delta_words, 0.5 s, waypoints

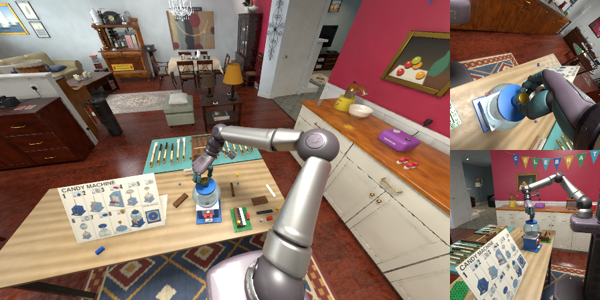R -93 568 430, 0 100 0, -76 0 -66, 21, tips 16 28 124, 24 65 125, 5 65 125, -10 40 63, -21 39 57. Base. Camera 853, 0 66 75, 100 0 0

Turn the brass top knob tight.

R near 1 cw 26 close 15t503534486i498486495m500485493r500500495l500501497 B500500500
